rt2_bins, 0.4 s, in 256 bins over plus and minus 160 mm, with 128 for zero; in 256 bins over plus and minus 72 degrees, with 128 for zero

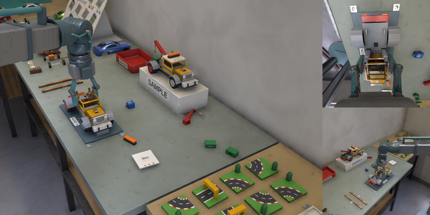R 493 -417 69, -1 0 -100, 30 -95 0, 56. Base. Camera -474 -401 620, 82 -23 -53, -26 -96 1

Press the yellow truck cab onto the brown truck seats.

0 128 128 138 128 128 128 65 128 128 128
